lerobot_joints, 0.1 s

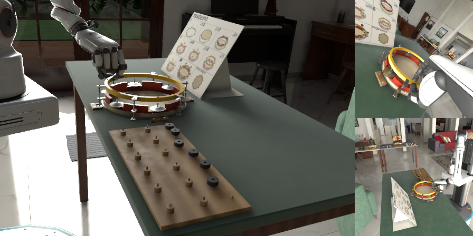R joints -41 25 123 -74 81 127, 470 112 58, 10 -23 -97, 28 -93 25, 0, tips 25 53 154, 26 78 157, 9 64 88, -14 61 79, -31 60 72. Torso joints 489. Base. Camera -146 -936 426, 61 69 -38, 76 -64 6
{"j1.pos": -41.3, "j2.pos": 24.7, "j3.pos": 123.1, "j4.pos": -73.7, "j5.pos": 81.1, "j6.pos": 127.0, "grip.pos": 0, "thumb_x.pos": 24.8, "thumb_y.pos": 53.2, "thumb_z.pos": 154.4, "index_x.pos": 26.0, "index_y.pos": 77.9, "index_z.pos": 156.7, "middle_x.pos": 9.1, "middle_y.pos": 63.7, "middle_z.pos": 88.5, "ring_x.pos": -14.2, "ring_y.pos": 61.2, "ring_z.pos": 79.2, "little_x.pos": -31.2, "little_y.pos": 59.6, "little_z.pos": 71.9, "t1.pos": 489.0, "forward.pos": 0.0, "left.pos": 0.0, "turn_left.pos": 0.0}

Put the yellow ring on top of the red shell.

{"j1.pos": -41.6, "j2.pos": 25.4, "j3.pos": 122.6, "j4.pos": -74.2, "j5.pos": 81.9, "j6.pos": 127.1, "grip.pos": 0, "thumb_x.pos": 25.3, "thumb_y.pos": 67.2, "thumb_z.pos": 149.4, "index_x.pos": 31.0, "index_y.pos": 58.1, "index_z.pos": 142.8, "middle_x.pos": 9.1, "middle_y.pos": 63.4, "middle_z.pos": 88.8, "ring_x.pos": -14.4, "ring_y.pos": 61.6, "ring_z.pos": 78.9, "little_x.pos": -30.6, "little_y.pos": 59.6, "little_z.pos": 72.0, "t1.pos": 489.1, "forward.pos": 0.1, "left.pos": -0.1, "turn_left.pos": 0.0}
